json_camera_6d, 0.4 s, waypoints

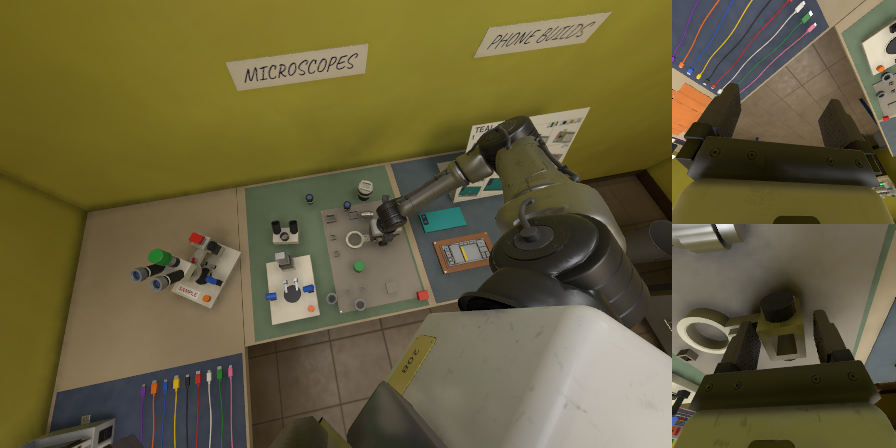R 167 38 890, 0 36 93, 99 -12 4, 64. L -367 404 383, 0 36 93, 64 -71 28, 94. Base. Head -50 69. Camera 1645, 0 -36 -93
{"right": {"position": [0.167, 0.038, 0.890], "rotation": [-0.131, -0.924, 0.361, 0.991, -0.123, 0.045], "gripper": 0.064}, "left": {"position": [-0.367, 0.404, 0.383], "rotation": [-0.766, -0.599, 0.233, 0.643, -0.714, 0.277], "gripper": 0.094}, "base": [0.000, 0.000, 0.000], "head": [-0.873, 1.200]}

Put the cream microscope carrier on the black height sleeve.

{"right": {"position": [0.167, 0.038, 0.890], "rotation": [-0.134, -0.923, 0.360, 0.991, -0.126, 0.046], "gripper": 0.018}, "left": {"position": [-0.367, 0.404, 0.383], "rotation": [-0.766, -0.599, 0.233, 0.643, -0.714, 0.277], "gripper": 0.094}, "base": [0.000, 0.000, 0.000], "head": [-0.871, 1.199]}
